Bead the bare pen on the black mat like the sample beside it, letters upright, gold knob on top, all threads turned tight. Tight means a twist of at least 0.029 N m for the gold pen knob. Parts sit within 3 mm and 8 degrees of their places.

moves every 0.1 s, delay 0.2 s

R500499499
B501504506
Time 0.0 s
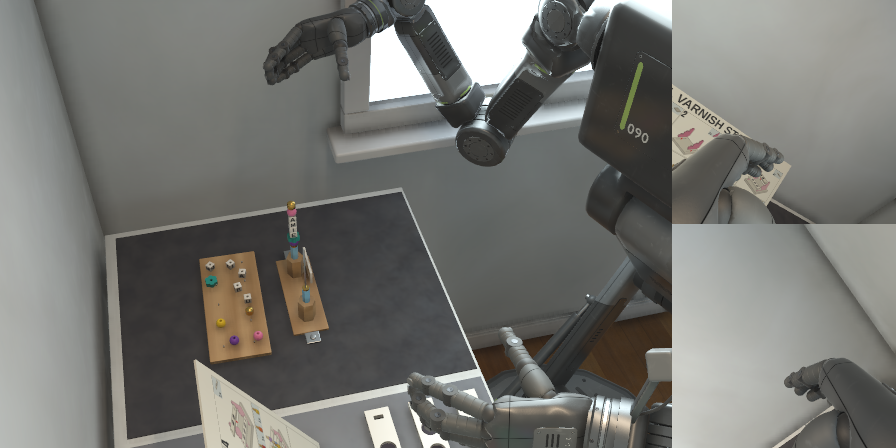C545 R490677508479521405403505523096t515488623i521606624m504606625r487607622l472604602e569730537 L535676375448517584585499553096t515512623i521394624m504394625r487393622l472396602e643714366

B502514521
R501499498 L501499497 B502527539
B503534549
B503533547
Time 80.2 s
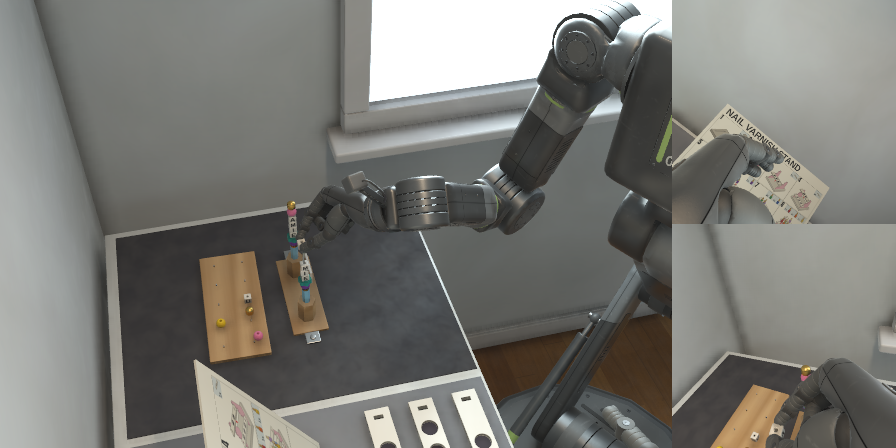C545 R489726467436574481471499596001t515536624i516559625m506544567r490541559l478541553e573734499 L559676348436517574576499566096t515512623i521394624m504394625r487393622l472396602e667714357

R500504500
R500505501
R500506501
R500507500
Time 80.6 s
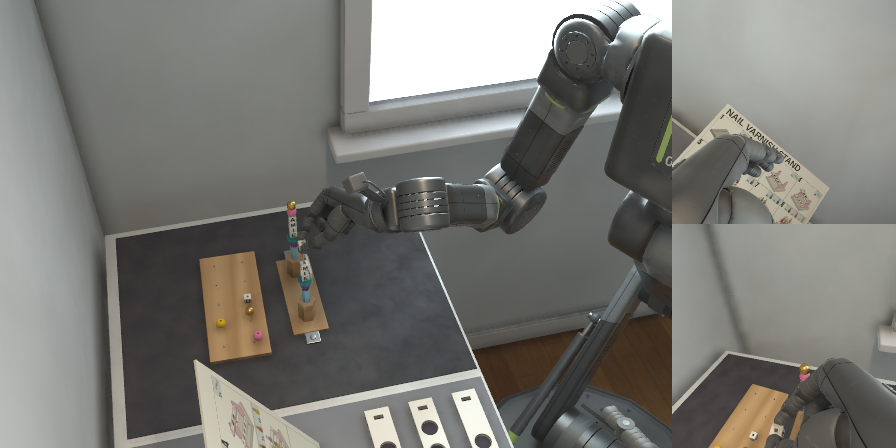C545 R489727467436574481471499596001t515536624i516559625m506544567r490541559l478541553e574734499 L559676348436517574575499566096t515512623i521394624m504394625r487393622l472396602e667714357

R500511500
R500513500
R501513501
R501510501
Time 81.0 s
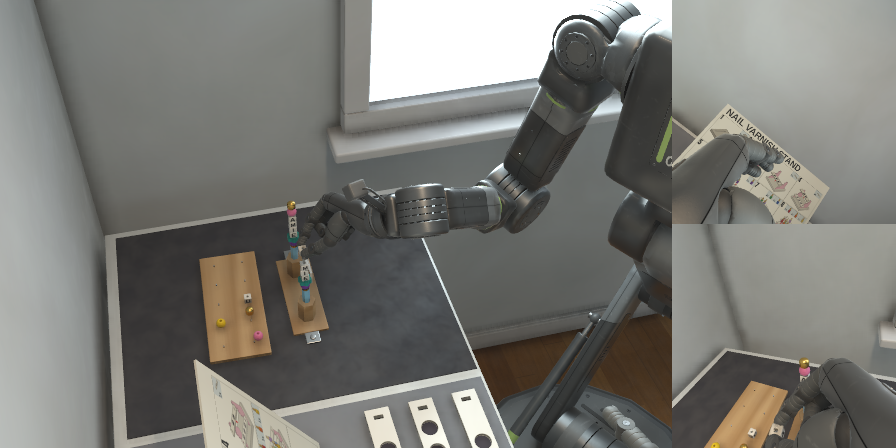C545 R489731467436574481471499596001t515536624i516559625m506544567r490541559l478541553e576735500 L559676348436517574575499566096t515512623i521394624m504394625r487393622l472396602e667714357

R500505501
hold
hold
hold
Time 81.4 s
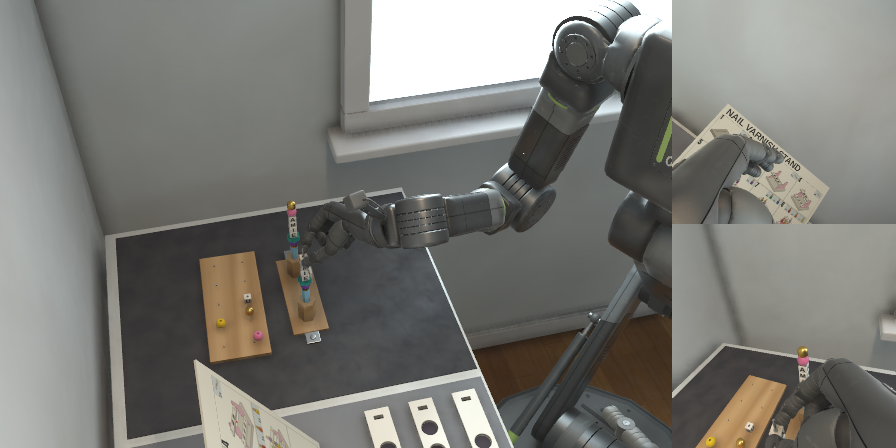C545 R490735467436574481471499596001t515536624i516559625m506544567r490541559l478541553e578735501 L559676348436517574575499566096t515512623i521394624m504394625r487393622l472396602e667714357

Rt499505499i500497500r500501499
Rt499494502i499509503m500500501r500501500
Rt499477503i498526503m500500502r500500502l501500501
Rt499466501i498533500m500501504l501499502
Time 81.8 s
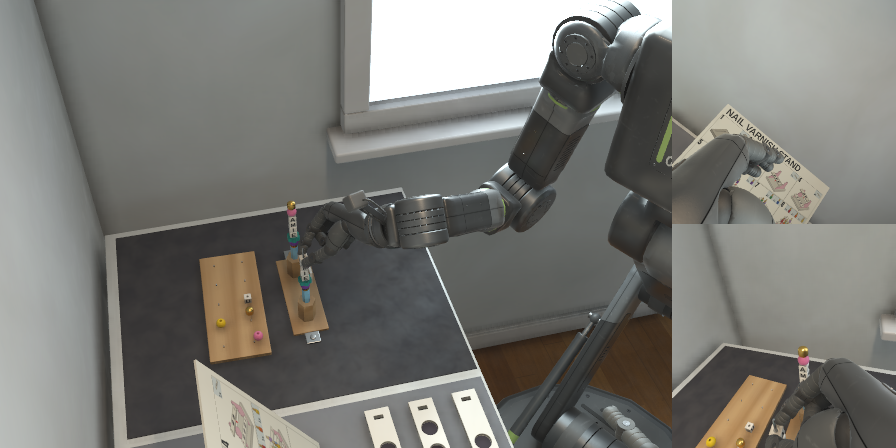C545 R490735467436574481471499596001t515535625i516559626m506544567r490542559l478541553e578735501 L559676348436517574575499566096t515512623i521394624m504394625r487393622l472396602e667714357

R500500500t501465498i500533496m500501504r500497504l501498503
Rt501475496i501521496m500500502r500498504l501498503
Rt501484496i501514496m500499504l500499503
Rt500492498r500500502
